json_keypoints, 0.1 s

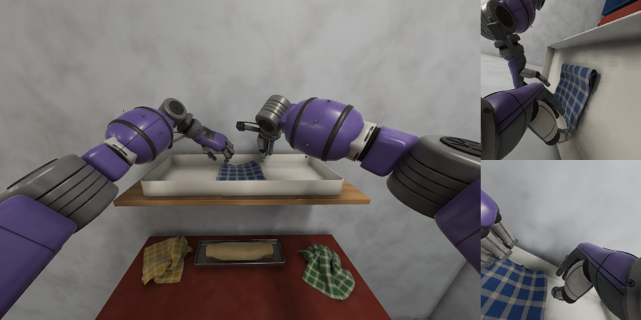R 672 -82 435, 29 0 -96, 94 -15 29, 22, tips 15 28 124, 21 65 125, 4 65 125, -13 66 122. L 674 74 422, 60 -12 -79, 20 98 0, 30, tips 15 -24 124, 21 -69 125, 4 -70 125, -12 -70 122. Base. Head 0 20. Camera 115 0 621, 94 0 -34, 0 -100 0
{"right": {"points": [636.6, -81.4, 549.9, 652.0, -78.6, 429.1, 691.9, -84.9, 441.4], "thumb": [15.4, 28.1, 124.3], "index": [20.8, 65.3, 125.2], "middle": [3.7, 65.2, 125.0], "ring": [-12.7, 65.8, 121.7]}, "left": {"points": [602.0, 89.2, 517.3, 679.0, 99.1, 422.4, 668.7, 49.6, 422.4], "thumb": [15.2, -24.1, 124.1], "index": [20.7, -69.4, 125.2], "middle": [3.8, -69.9, 125.3], "ring": [-12.2, -69.8, 121.8]}, "base": [0.0, 0.0, 0.000], "head": [-0.001, 0.352]}

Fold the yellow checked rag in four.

{"right": {"points": [624.7, -89.4, 568.9, 639.8, -86.5, 448.0, 680.1, -92.9, 460.4], "thumb": [15.5, 27.5, 124.8], "index": [20.6, 65.7, 125.4], "ring": [-12.7, 65.9, 122.1]}, "left": {"points": [591.7, 97.3, 539.9, 667.9, 107.3, 444.3, 657.5, 57.5, 444.3], "thumb": [15.1, -24.3, 124.1], "index": [20.7, -69.8, 125.2], "middle": [3.7, -69.8, 125.3], "ring": [-12.1, -70.0, 121.8]}, "base": [-0.2, 0.0, 0.000], "head": [-0.001, 0.350]}
